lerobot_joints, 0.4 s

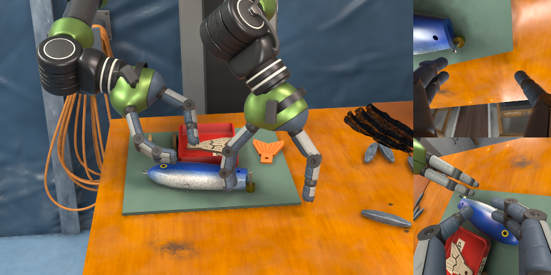R joints 0 16 53 81 -84 21, 600 -23 76, 50 65 -57, 54 -75 -39, 26, tips 0 -22 145, 12 21 147, -12 21 147. L joints -18 26 52 -42 -74 -68, 655 116 42, 24 -6 -97, 20 98 -2, 100, tips 0 59 145, 12 -58 146, -12 -58 146. Torso joints 845. Camera 1411 119 516, -88 -11 -46, -11 99 -3
{"right_j1.pos": 0.1, "right_j2.pos": 15.7, "right_j3.pos": 53.1, "right_j4.pos": 80.7, "right_j5.pos": -84.4, "right_j6.pos": 21.4, "right_grip.pos": 21, "right_thumb_x.pos": 0.0, "right_thumb_y.pos": -22.2, "right_thumb_z.pos": 145.4, "right_index_x.pos": 11.5, "right_index_y.pos": 21.1, "right_index_z.pos": 146.7, "right_middle_x.pos": -11.5, "right_middle_y.pos": 21.1, "right_middle_z.pos": 146.9, "left_j1.pos": -17.6, "left_j2.pos": 26.3, "left_j3.pos": 52.0, "left_j4.pos": -42.4, "left_j5.pos": -74.1, "left_j6.pos": -67.6, "left_grip.pos": 79, "left_thumb_x.pos": 0.0, "left_thumb_y.pos": 58.7, "left_thumb_z.pos": 145.4, "left_index_x.pos": 11.5, "left_index_y.pos": -57.7, "left_index_z.pos": 146.4, "left_middle_x.pos": -11.5, "left_middle_y.pos": -58.1, "left_middle_z.pos": 146.4, "t1.pos": 845.0}

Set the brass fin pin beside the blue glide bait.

{"right_j1.pos": 0.2, "right_j2.pos": 15.7, "right_j3.pos": 53.1, "right_j4.pos": 80.7, "right_j5.pos": -84.4, "right_j6.pos": 21.4, "right_grip.pos": 21, "right_thumb_x.pos": 0.0, "right_thumb_y.pos": -22.4, "right_thumb_z.pos": 145.4, "right_index_x.pos": 11.5, "right_index_y.pos": 21.2, "right_index_z.pos": 146.7, "right_middle_x.pos": -11.5, "right_middle_y.pos": 20.5, "right_middle_z.pos": 146.9, "left_j1.pos": -17.8, "left_j2.pos": 25.4, "left_j3.pos": 51.0, "left_j4.pos": -43.2, "left_j5.pos": -72.5, "left_j6.pos": -66.0, "left_grip.pos": 79, "left_thumb_x.pos": 0.0, "left_thumb_y.pos": 59.6, "left_thumb_z.pos": 145.3, "left_index_x.pos": 11.5, "left_index_y.pos": -57.6, "left_index_z.pos": 146.3, "left_middle_x.pos": -11.5, "left_middle_y.pos": -58.2, "left_middle_z.pos": 146.4, "t1.pos": 845.0}
